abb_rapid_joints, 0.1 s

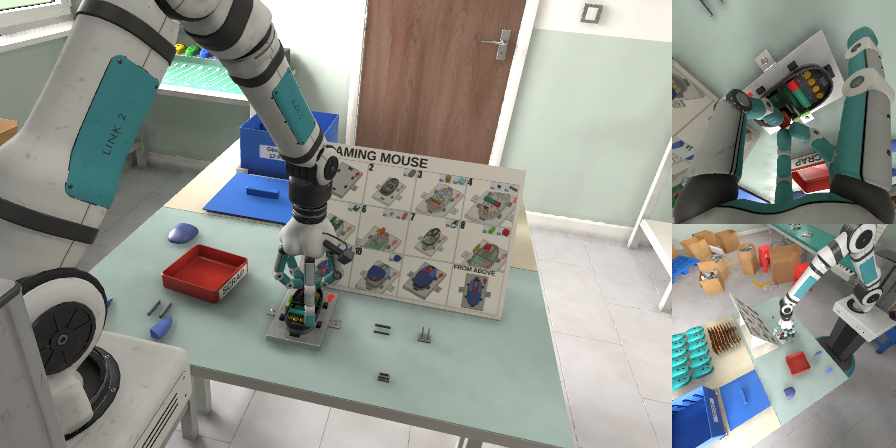R joints 19 30 113 0 37 -110, 520 -156 70, 0 0 -100, -1 100 0, 13, tips 0 -15 133, 97 -32 141, 8 11 133, -8 12 133, -91 -29 144. Torso joints 686. Base. Camera -242 -345 659, 85 16 -50, 22 -97 7
MoveAbsJ [18.8,29.5,113.2,0.0,37.1,-109.6], vmax, fine, tool0;
g_MoveTo 12.7;
Set_thumb [0.0,-14.7,132.7];
Set_index [97.3,-31.6,141.3];
Set_middle [8.3,11.4,132.8];
Set_ring [-8.2,11.7,132.9];
Set_little [-90.6,-29.3,144.2];
Set_torso [685.6];
Set_base [0.0,0.0,0.0];

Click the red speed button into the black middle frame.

MoveAbsJ [19.6,29.9,112.7,2.7,37.8,-112.8], vmax, fine, tool0;
g_MoveTo 0.0;
Set_thumb [0.0,-1.7,121.7];
Set_index [94.5,-30.6,143.0];
Set_middle [1.4,1.4,124.6];
Set_ring [-1.1,0.7,122.9];
Set_little [-90.2,-29.3,144.2];
Set_base [0.0,-0.2,0.0];
